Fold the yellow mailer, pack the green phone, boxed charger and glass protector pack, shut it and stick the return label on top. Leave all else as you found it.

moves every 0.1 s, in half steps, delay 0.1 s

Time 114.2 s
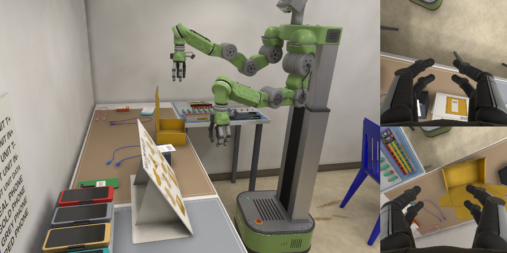C521 R484583669500600498483498401089t519448647i518552647m482552647r482448647e555546690 L534632553500600500540500408036t518526646i518474647m482474646r482526647e599589591

B511499512
R500500503500502500500 B517498518
B522498524
B527498530
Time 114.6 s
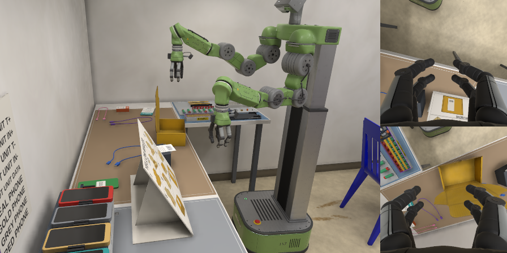C521 R480583664500600498486498401089t519447647i518552647m482552647r482447647e550546687 L533632549499600500543500410036t518526646i518474647m482474646r482526647e597589589

B532498536
B538498542
B542498546
B546498550
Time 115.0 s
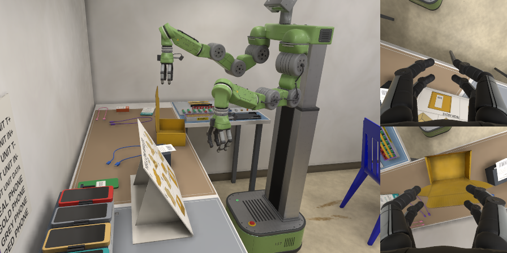C521 R466583645500600498497498400089t519447647i518552647m482552647r482447647e536546677 L532632536500600500553500415036t518526646i518474647m482474646r482526647e591589584

B548498554
B552498557
L501498501 B554498560
B556498561
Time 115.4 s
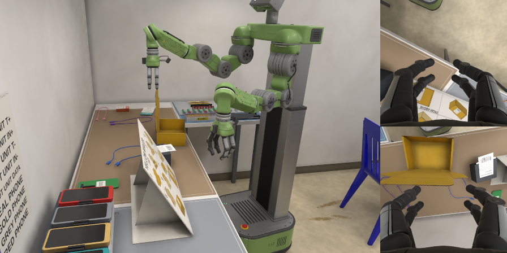C521 R451583616500600498512498401089t519447647i518552647m482552647r482447647e515546659 L532632518500600500565500424036t518526646i518474647m482474646r482526647e584589575

B557498563
B558498564
B558498564
B557498563
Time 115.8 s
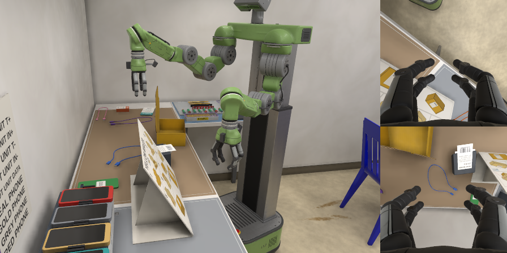C521 R439583579501600498530498405089t519447647i518552647m482552647r482447647e494546633 L537632498500600500578500437036t518526646i518474647m482474646r482526647e578589563

B555498562
B554498560
R506498503 B551498556
B549498553
